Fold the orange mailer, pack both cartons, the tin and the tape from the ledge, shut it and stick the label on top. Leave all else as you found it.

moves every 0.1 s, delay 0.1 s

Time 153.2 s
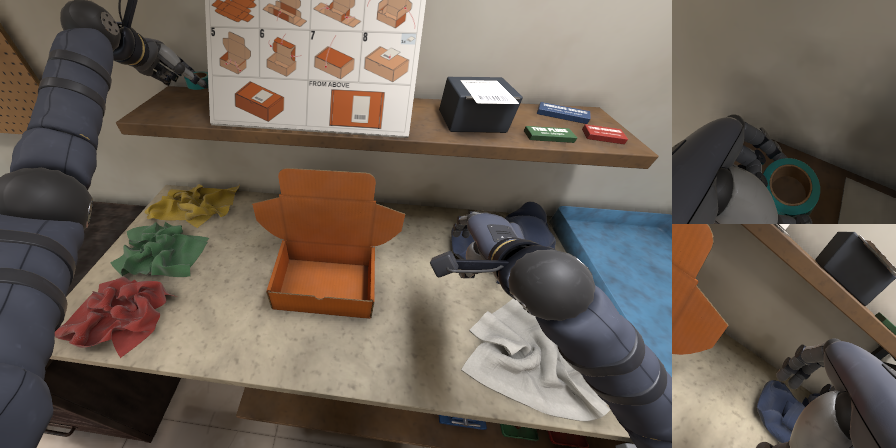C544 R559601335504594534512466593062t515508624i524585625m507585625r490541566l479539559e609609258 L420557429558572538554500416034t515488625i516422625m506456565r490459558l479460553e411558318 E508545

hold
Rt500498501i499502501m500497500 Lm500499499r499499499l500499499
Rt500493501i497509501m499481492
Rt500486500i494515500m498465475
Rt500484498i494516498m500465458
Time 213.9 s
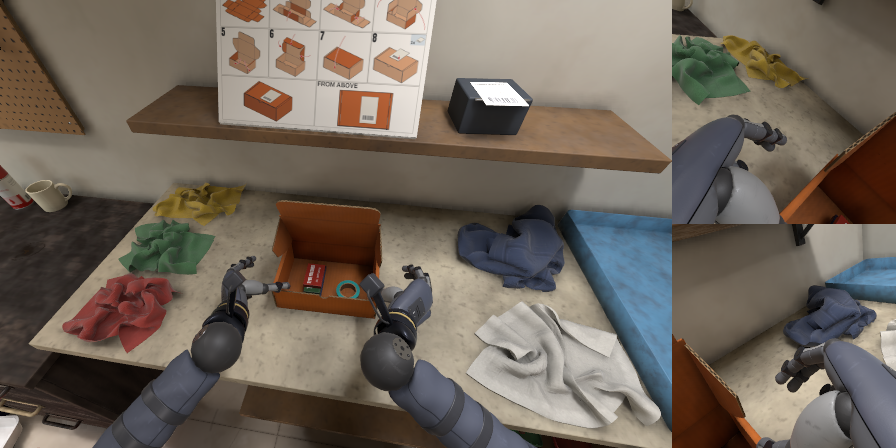C544 R532623339478561576590483540054t515512624i524581625m506581625r490540566l478539559e583627251 L461633347558549566577494437096t515511623i524397625m506394625r490460566l479462559e403622237 E508545

R504474522498491489500 L494502509501511494500e472481509
R503474523498491489500 L497503511502511494500e477484512
R504474523498491489500 L499502512502511494500
R504474523498491489500e511481527 L500502513501511494500
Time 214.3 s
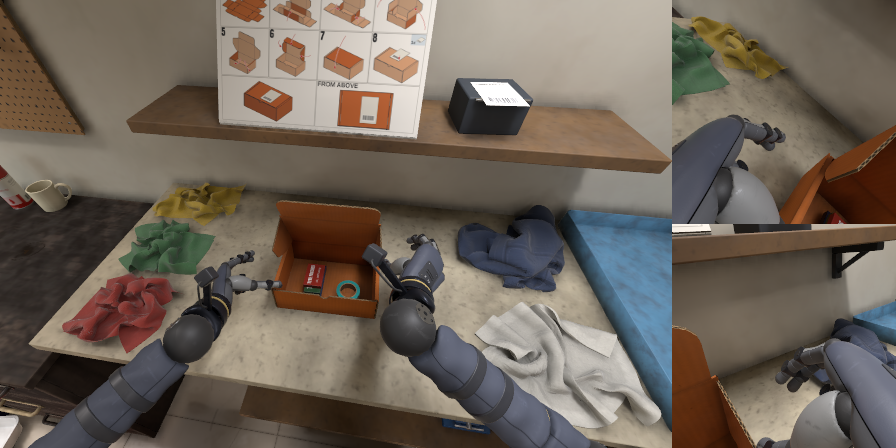C544 R534612347478567571581471552054t515512624i524581625m506581625r490540566l478539559e586622260 L459634350571542557566489426096t515512623i524394624m506394625r490460566l479462559e395616240 E508545

R504473522499491489500e512479526 L500503513501511494500
R504474522499491488500 L500504512501511494500
R502475522498490488500 L499503512501511494500
R499474521498490488500 L499503513502511494500
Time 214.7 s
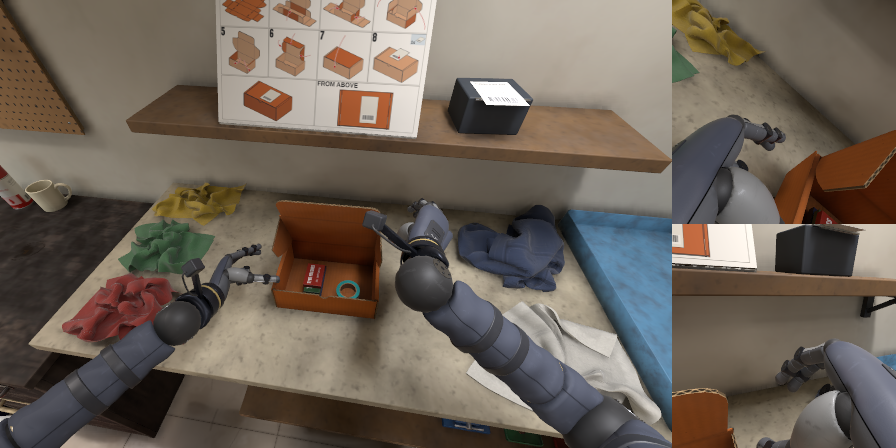C544 R536601357481572567566459563054t515512624i524581625m506581625r490540566l478539559e590614271 L460635355583534544551485415096t515512623i524394624m506394625r490460566l479462559e387609248 E508545

R494475519498490488500 L500503512502511494500
R488478517498489487500 L500503511501511494500
R483481513498489487500e498477523 L499502511501510495500
R478483510498490487500 L500502511501509495500
